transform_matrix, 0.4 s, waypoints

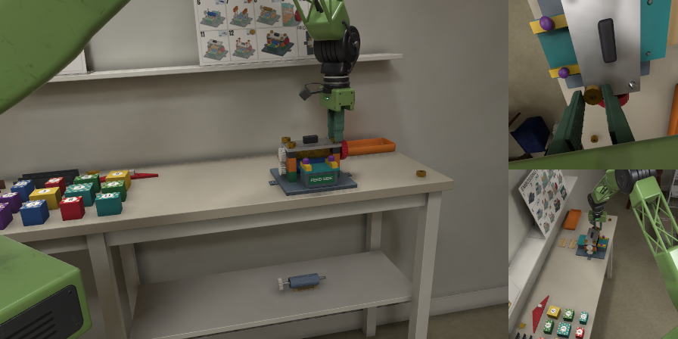R 941 -115 112, -1 0 -100, 69 72 0, 26. Base. Camera -22 -498 382, 79 53 -32, 54 -84 -5
matrix: -0.724 0.690 -0.006 0.941 0.690 0.724 0.000 -0.115 0.004 -0.004 -1.000 0.112; gripper: 0.026
base: 0.000 0.000 0.000

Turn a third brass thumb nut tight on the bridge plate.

matrix: -0.759 0.651 -0.006 0.940 0.651 0.759 -0.001 -0.115 0.004 -0.004 -1.000 0.112; gripper: 0.000
